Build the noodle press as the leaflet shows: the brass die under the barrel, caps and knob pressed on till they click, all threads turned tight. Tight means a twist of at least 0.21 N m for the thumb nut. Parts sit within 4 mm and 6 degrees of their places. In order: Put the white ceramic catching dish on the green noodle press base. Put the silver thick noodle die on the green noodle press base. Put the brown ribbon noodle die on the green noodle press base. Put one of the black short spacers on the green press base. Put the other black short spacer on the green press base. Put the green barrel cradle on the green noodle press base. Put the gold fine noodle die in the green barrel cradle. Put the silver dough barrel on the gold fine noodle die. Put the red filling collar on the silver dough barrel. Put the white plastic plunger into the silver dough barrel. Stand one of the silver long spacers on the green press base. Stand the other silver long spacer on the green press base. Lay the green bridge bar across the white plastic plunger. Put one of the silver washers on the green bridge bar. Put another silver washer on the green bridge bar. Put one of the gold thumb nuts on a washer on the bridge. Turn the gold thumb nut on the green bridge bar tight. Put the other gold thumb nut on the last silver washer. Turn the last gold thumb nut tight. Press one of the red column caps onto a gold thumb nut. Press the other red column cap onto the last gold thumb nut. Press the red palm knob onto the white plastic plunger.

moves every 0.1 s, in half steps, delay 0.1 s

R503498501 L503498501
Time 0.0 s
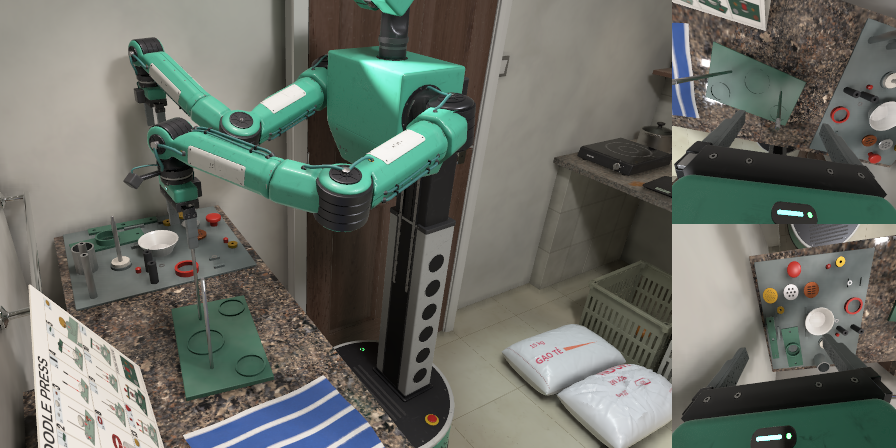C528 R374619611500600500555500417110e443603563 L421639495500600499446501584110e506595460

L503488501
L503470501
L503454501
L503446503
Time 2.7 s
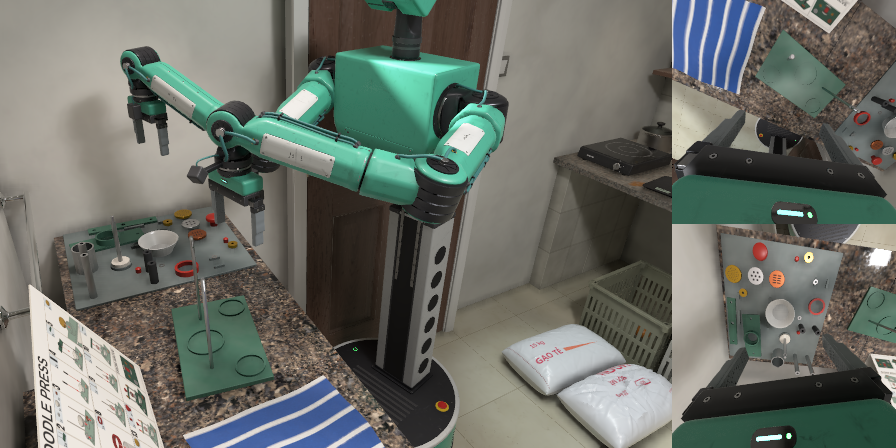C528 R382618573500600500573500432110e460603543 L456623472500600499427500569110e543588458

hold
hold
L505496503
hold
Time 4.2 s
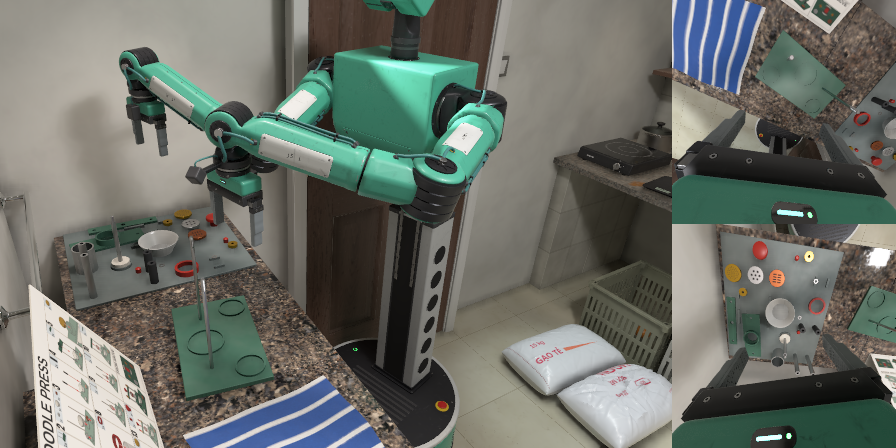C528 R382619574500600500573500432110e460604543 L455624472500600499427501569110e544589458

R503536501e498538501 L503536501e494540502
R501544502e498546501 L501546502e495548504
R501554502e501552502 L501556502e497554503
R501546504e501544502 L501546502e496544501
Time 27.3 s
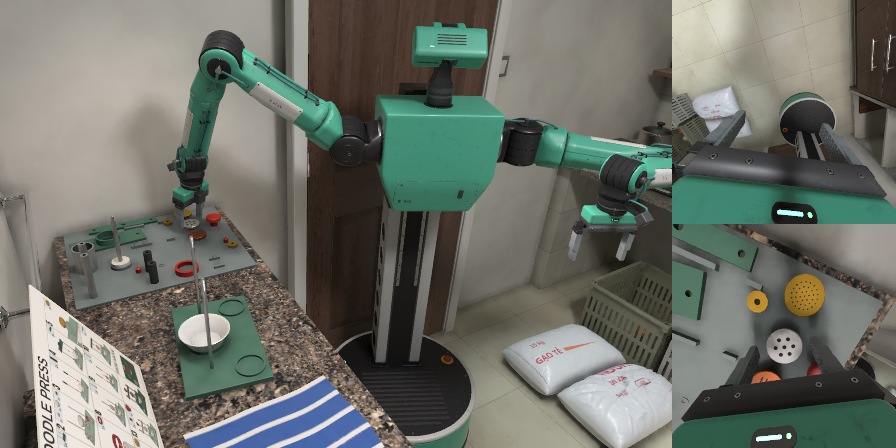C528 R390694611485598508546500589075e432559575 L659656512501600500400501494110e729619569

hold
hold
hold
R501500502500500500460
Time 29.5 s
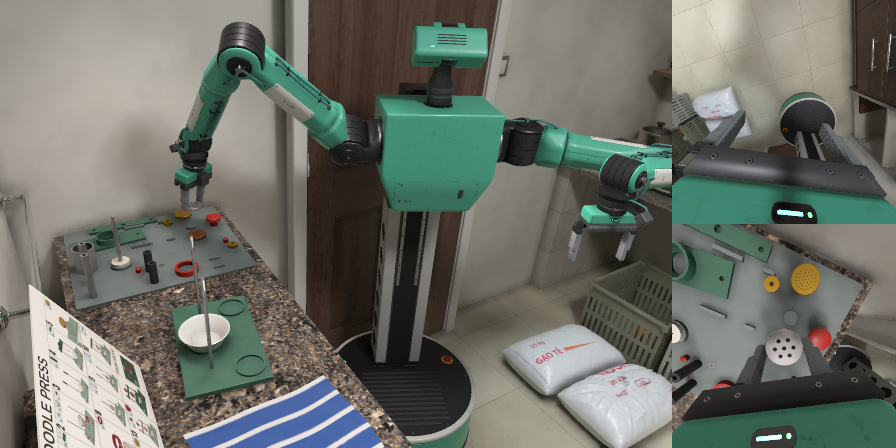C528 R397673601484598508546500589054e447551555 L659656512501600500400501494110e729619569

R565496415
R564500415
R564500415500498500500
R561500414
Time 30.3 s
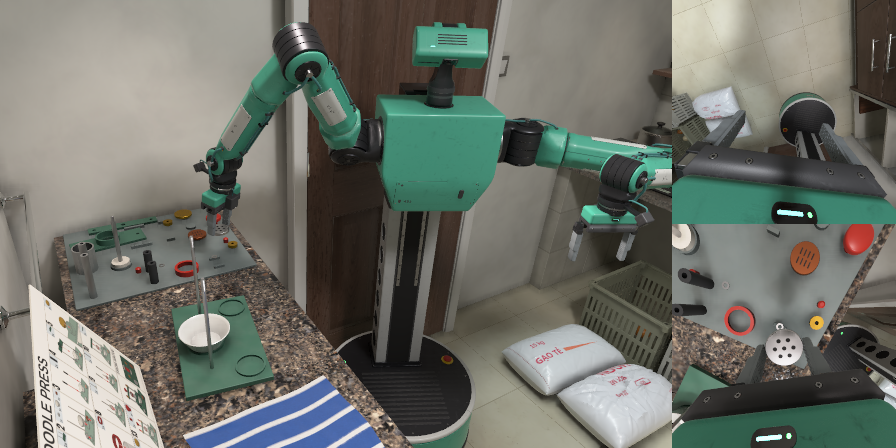C528 R424673562485598509544499590054e482547531 L659656512501600500400501494110e729619569

R550502407497498499500
R548500405
R546500406
R543500405500498500500e596534472
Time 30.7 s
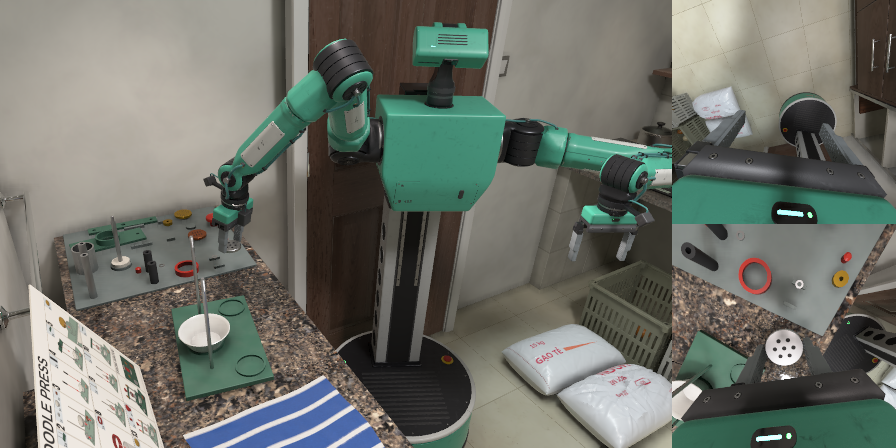C528 R436673541485599508543499590054e504553520 L659656512501600500400501494110e729619569

R540500401
R538500400497498499500
R538502400497498499500
R536502401
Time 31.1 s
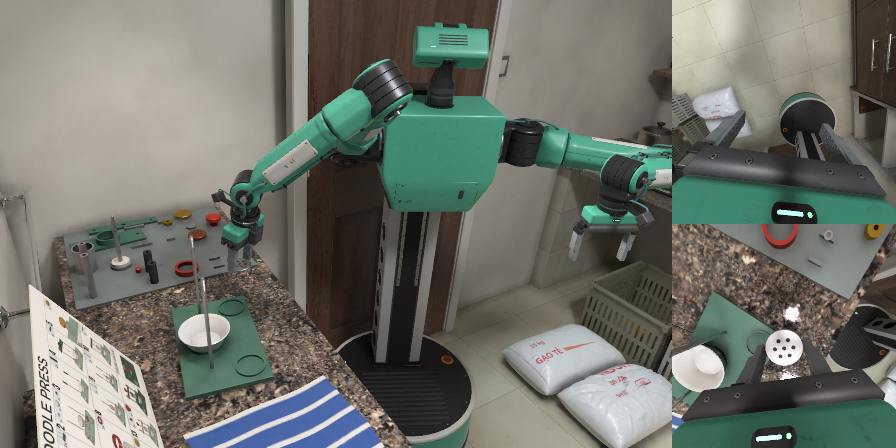C528 R445674519485599508542499591054e523561515 L659657512501600500400501494110e729619569

R533500397
R529500399499498498500e541536489
R527502397e528534489
R524502396498498501500e521538487
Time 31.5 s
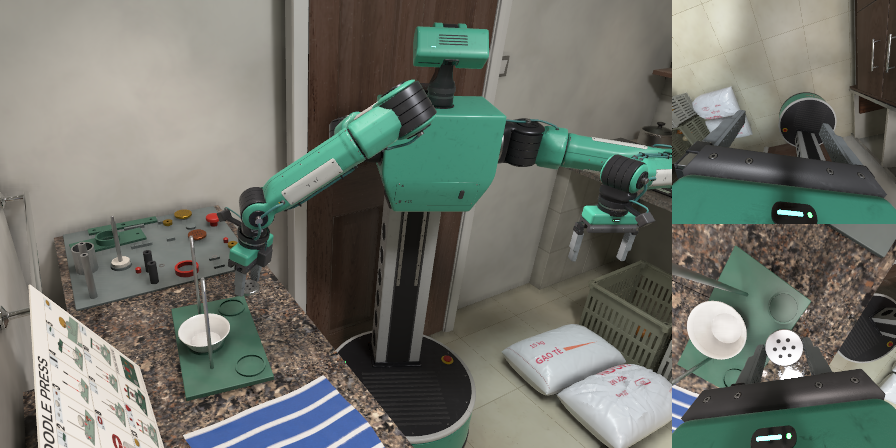C528 R453674497485599508541499591054e536570512 L659657512501600500400501494110e729619569

R520500395498498501500
R516502397
R511516400
R508530405
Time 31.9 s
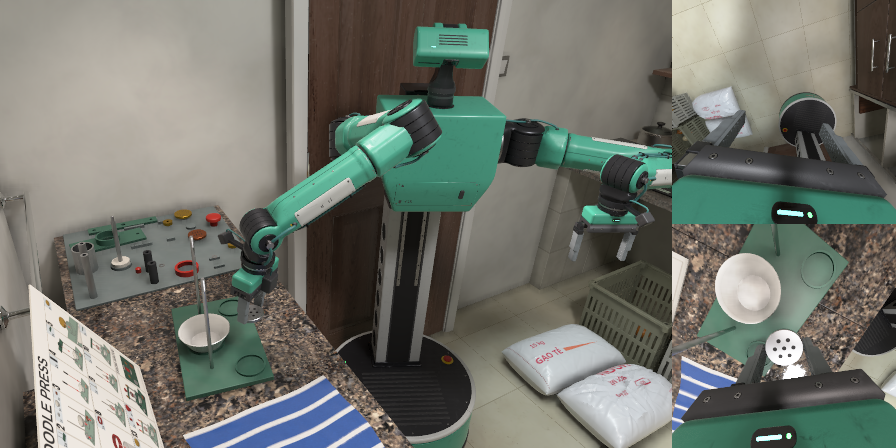C528 R458675473485598508541499591054e539578509 L659657512501600500400501494110e729619569

R503546430e475550474
R501556456
R498552480497498499500
R498538494
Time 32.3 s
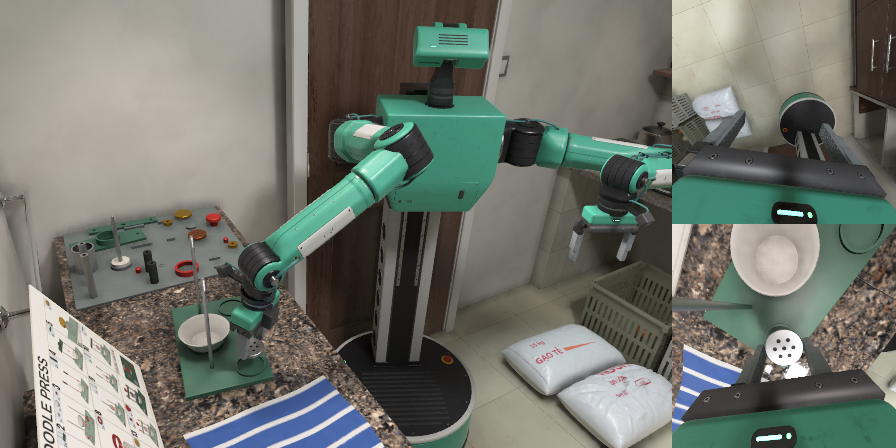C528 R460686459485599508540499591054e536589504 L659657512501600500400501494110e729619569

R498518501
hold
hold
R499498503
hold
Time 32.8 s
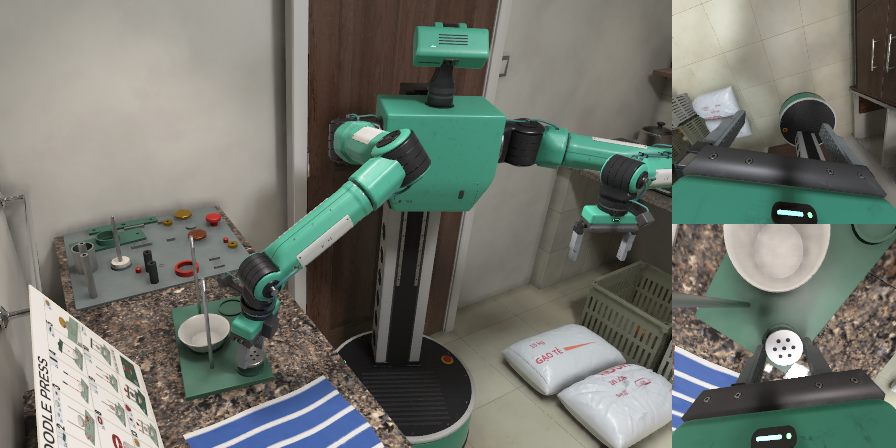C528 R460690459485599508540499592054e534592502 L659657512501600500400501494110e729619569

hold
hold
R497498503
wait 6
R498500501
R497504499497500499500
R497506499
R496508501497500497500
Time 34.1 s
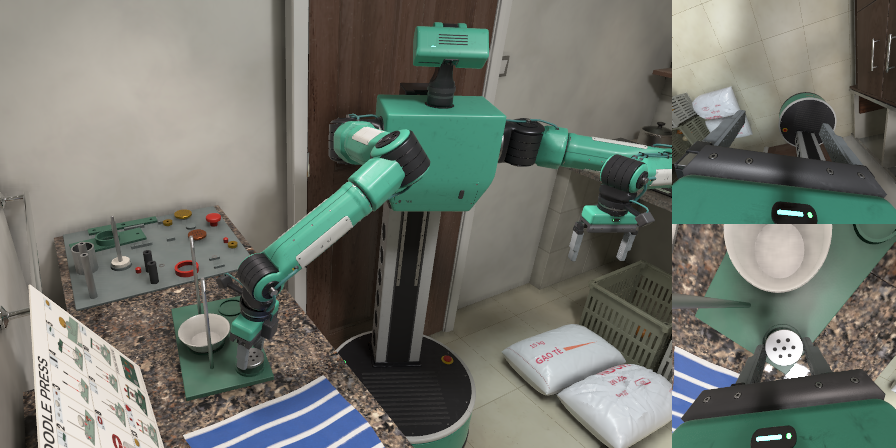C528 R459690459485599507540499592054e534592502 L659657512501600500400501494110e729619569

R496508501
R496508501497500499500
R498508501
R501508502
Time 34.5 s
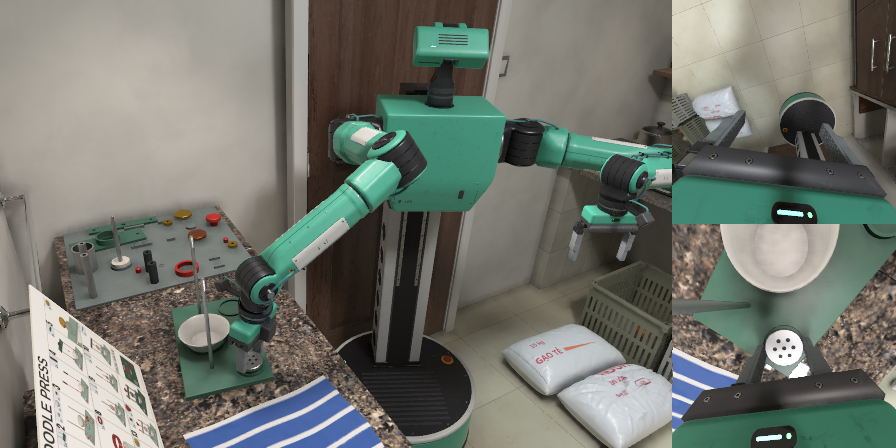C528 R459693458487599505540500592054e532593502 L659657512501600500400501494110e729619569

R499498503
R499492503
hold
hold
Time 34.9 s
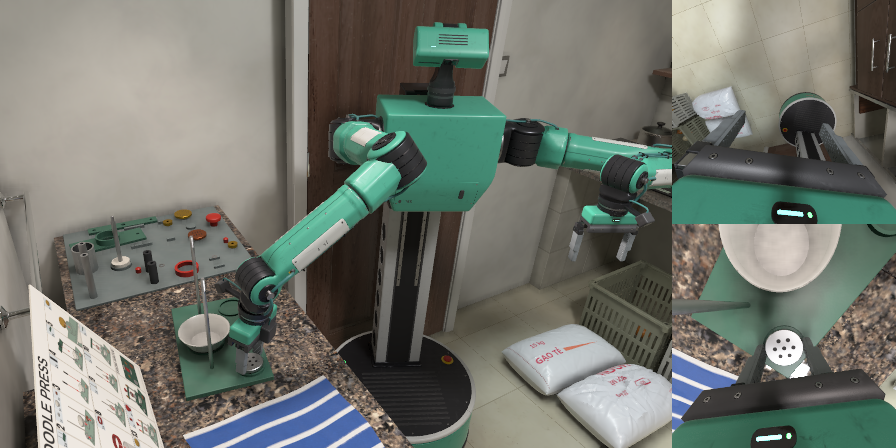C528 R459693458487599505540501592054e532593502 L659657512501600500400501494110e729619569

hold
hold
R499490503
R499484503
R499486503
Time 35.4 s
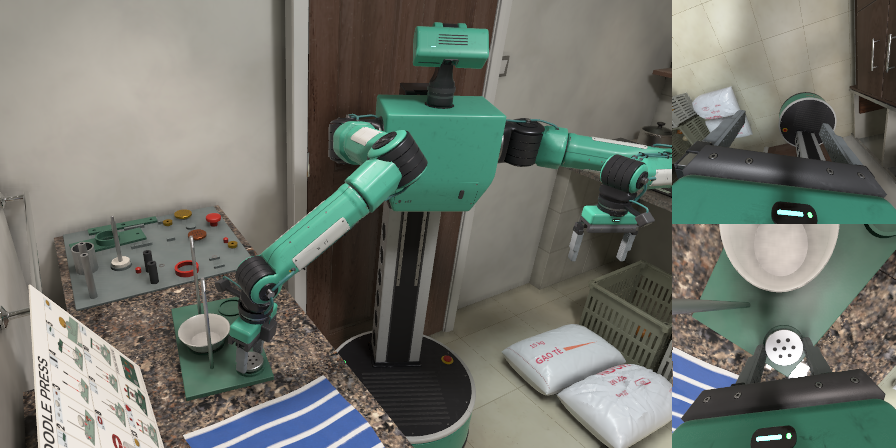C528 R459692458487599505540501592054e533593502 L659657512501600500400501494110e729619569

hold
hold
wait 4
R498500501
R498502501
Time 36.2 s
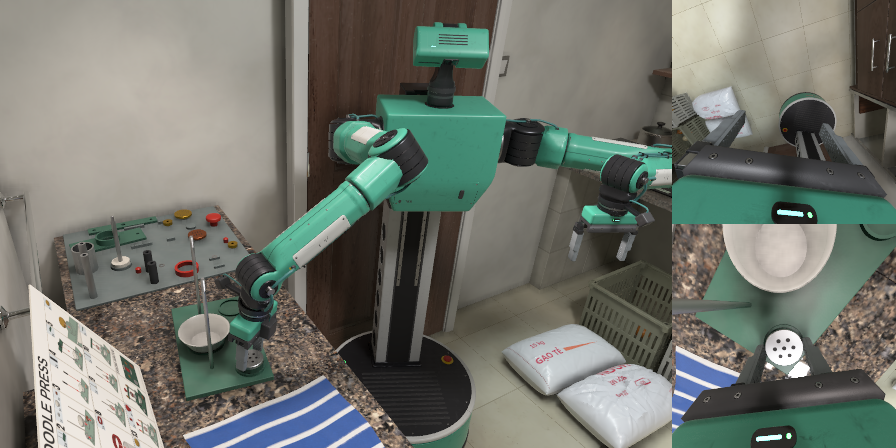C528 R459691458487599505540501592054e533592502 L659657512501600500400501494110e729619569

R499506503
R499506503
R499506503
R499506503
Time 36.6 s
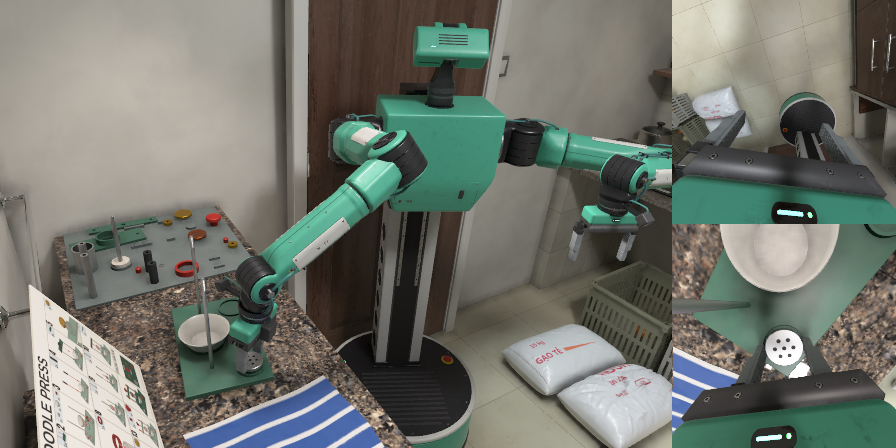C528 R459692458487599505540501592054e533593502 L659657512501600500400501494110e729619569

R499508503
R499506503
R499506503
R499508503
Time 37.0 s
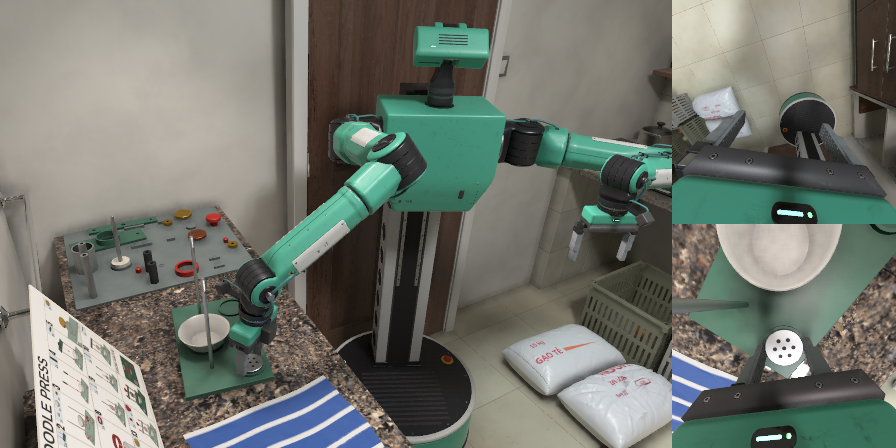C528 R459694458487599505540500592054e532594502 L659657512501600500400501494110e729619569

R499498503
hold
hold
hold
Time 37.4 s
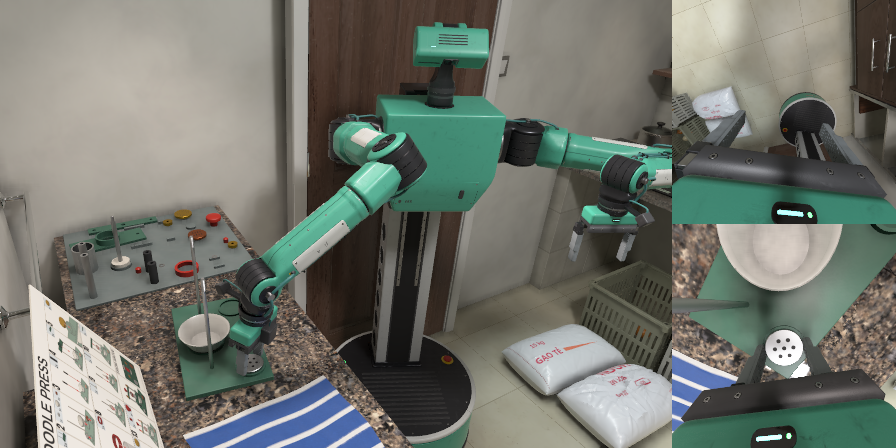C528 R459694458487599505540501592054e533594502 L659657512501600500400501494110e729619569

hold
hold
R498498501500500500521
hold
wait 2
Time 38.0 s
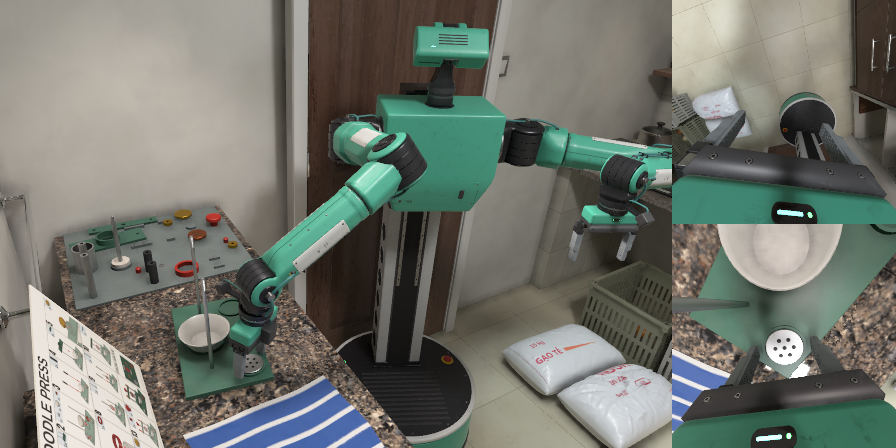C528 R459694458487599505540501592075e533594502 L659657512501600500400501494110e729619569

R497492503
R497474503
R501462516
R503464543
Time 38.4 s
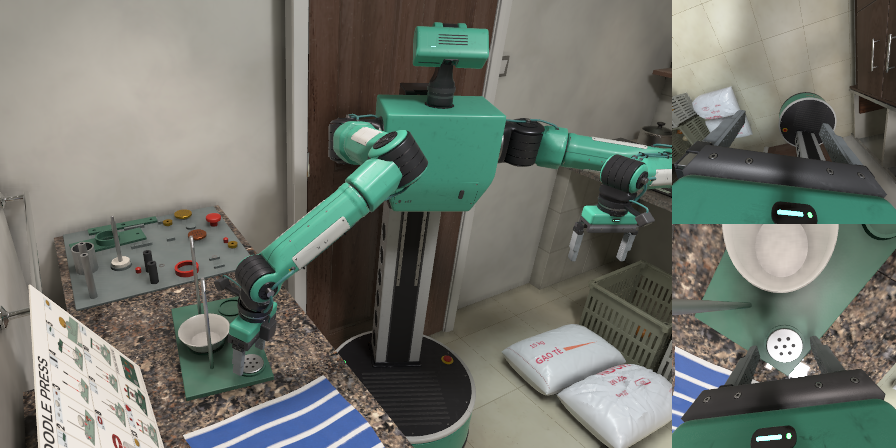C528 R459690458487599505540501592075e533593502 L659657512501600500400501494110e729619569

R506476572500498500500
R506488592500496500500
R507496603500496500500e517458520
R506498607500496500500e510458520
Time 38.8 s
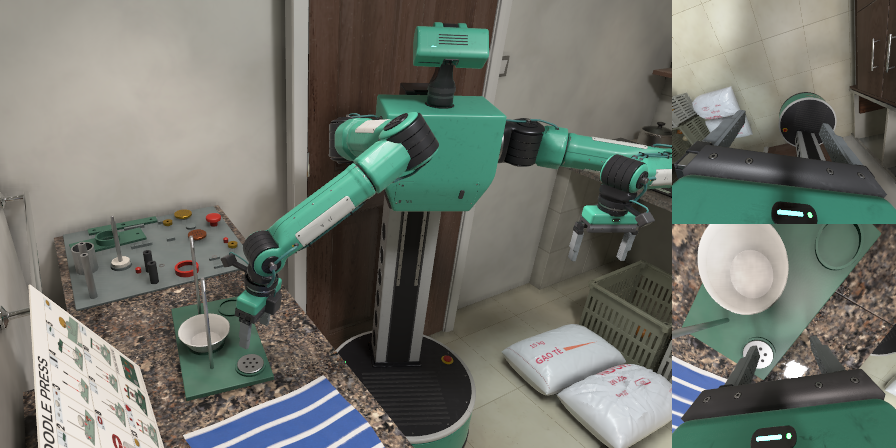C528 R460686475487599504538501592075e538584506 L659657512501600500400501494110e729619569

R502498606502496499500e503460518
R496498606502494499500
R489498606502494499500
R480498605503492501500
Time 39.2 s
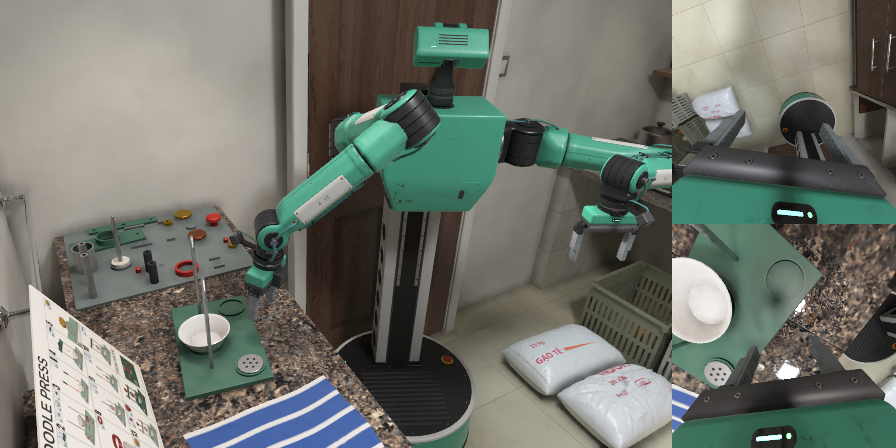C528 R460686500486599504534501594075e537572511 L659657512501600500400501494110e729619569

R471498601503492501500
R462498598502490499500e428460506
R453498597500490500500
R446498595500490500500
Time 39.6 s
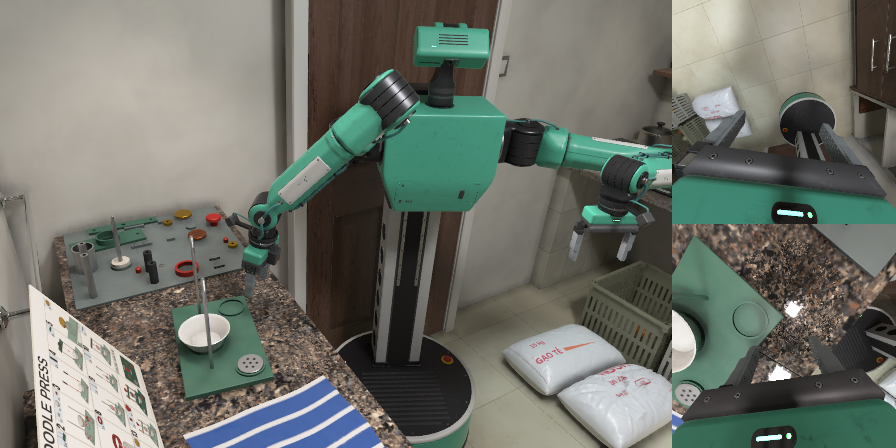C528 R454686519486599503528501596075e527565512 L659657512501600500400501494110e729619569

R440496590503488501500
R437496587503488501500
R439498586503488501500
R437498587501488502500e401490525
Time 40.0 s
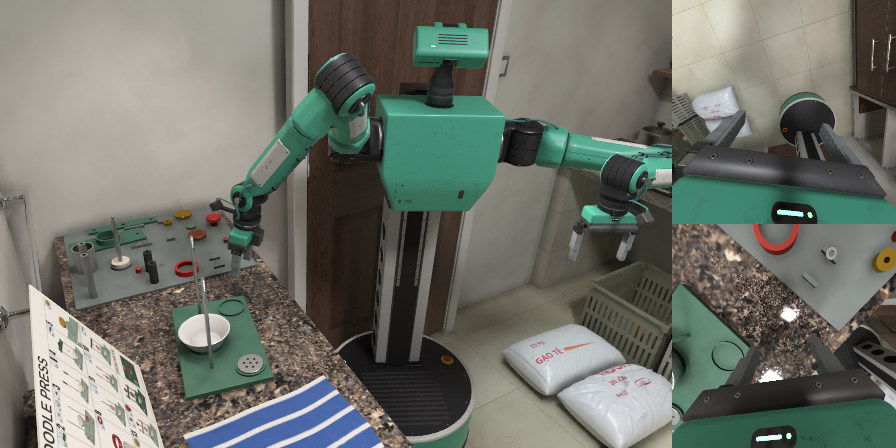C528 R441685538485599503520500598075e504559515 L659657512501600500400501494110e729619569

R437498587501490502500e402494529
R437498587500490500500e408502527
R439496586500490500500e415508524
R439496586501490502500e419512528
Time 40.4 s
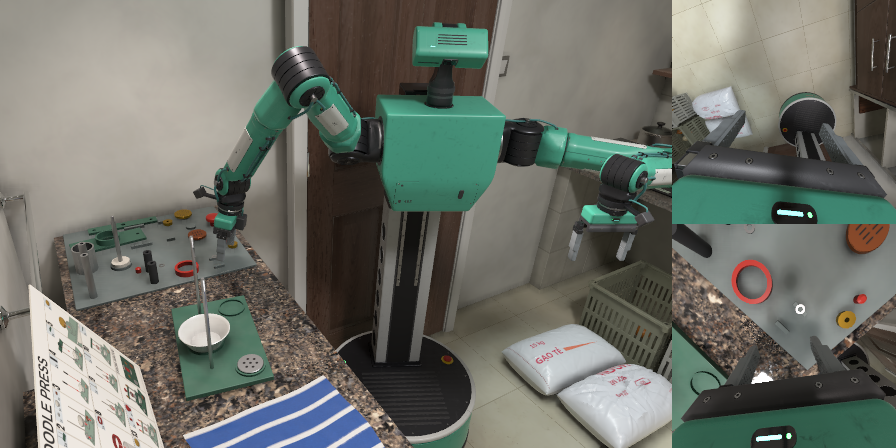C528 R427685557484599501511501599075e482557521 L659656512501600500400501494110e729619569

R438498584501490502500e420514531
R438498584501490502500e423516535
R439498586501490502500e427518535
R439496586501492502500e430520539
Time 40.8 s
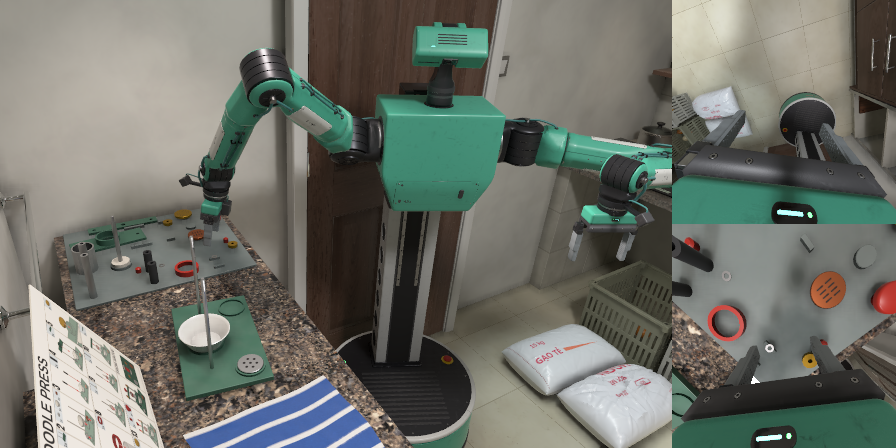C528 R413685575483599500503501600075e464560529 L659656512501600500400501494110e729619569

R443496579501492502500e437520539
R450498568501492502500e448518533
R461498556502494499500e458518528
R471498542502496499500
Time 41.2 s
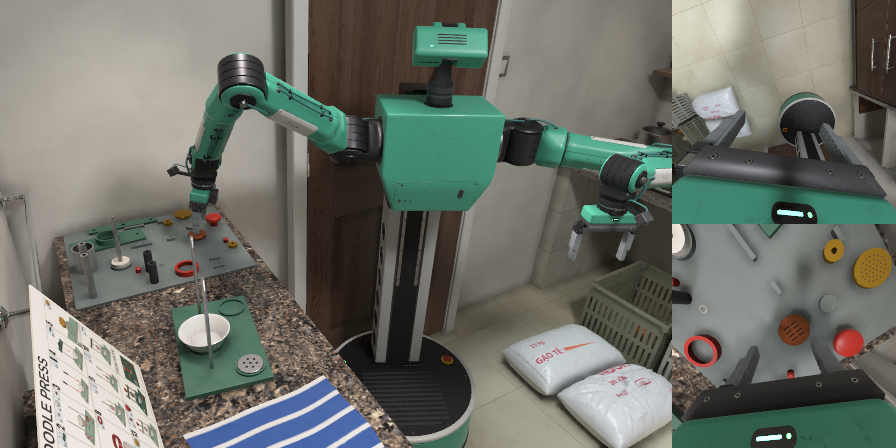C528 R401684591483599499497500600075e449564537 L659656512501600500400501494110e729619569

R482498529501498502500
hold
hold
hold
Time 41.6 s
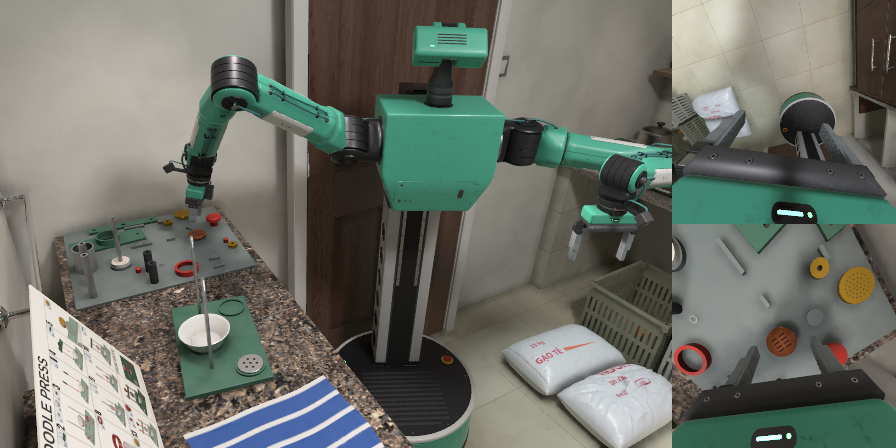C528 R398684596483599499496500600075e444566541 L659656512501600500400501494110e729619569

R501498502
hold
R501498502
R503498501
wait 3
